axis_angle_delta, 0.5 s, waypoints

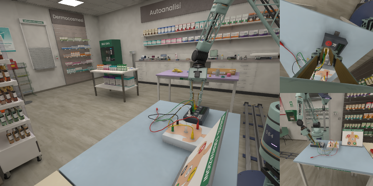R 534 -176 75, 17 41 -90, -92 40 1, 24. Camera 849 729 451, 7 -95 -30, -100 -5 -6

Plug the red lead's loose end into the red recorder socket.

position: 0.1 -3.0 3.0; rotation: -0.88 0.36 0.32 6.5; gripper: 2.8
